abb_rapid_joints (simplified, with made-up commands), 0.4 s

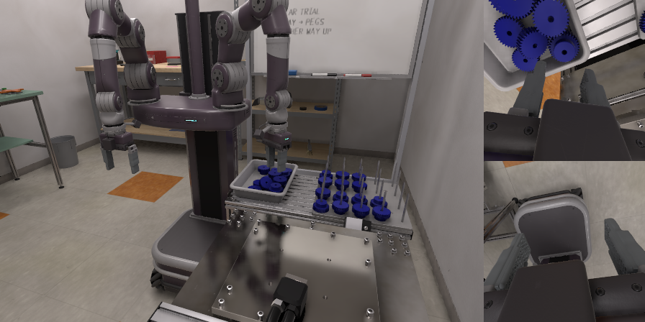R joints -17 19 37 114 0 10 17, 333 -106 131, 0 0 -100, 0 -100 0, 94. L joints 64 10 46 123 2 0 79, 159 388 126, 0 1 -100, 58 81 1, 45. Torso joints 575. Base. Camera 1045 582 524, -87 -31 -39, -33 94 -2
T_ROB_R: MoveAbsJ [-16.8,18.7,37.5,113.5,0.0,10.4,16.9], v10, fine, tool0;
T_ROB_R: g_MoveTo 94.0;
T_ROB_L: MoveAbsJ [63.6,10.3,45.9,122.8,2.0,0.4,78.7], v10, fine, tool0;
T_ROB_L: g_MoveTo 44.8;
Set_torso [575.5];
Set_base [0.0,0.0,0.0];

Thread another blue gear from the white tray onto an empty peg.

T_ROB_R: MoveAbsJ [-16.8,17.1,40.5,111.5,0.0,11.0,16.8], v30, fine, tool0;
T_ROB_L: MoveAbsJ [63.6,20.0,43.3,122.4,0.2,-6.2,80.4], v100, fine, tool0;
Set_torso [577.1];
Set_base [0.0,0.1,0.0];
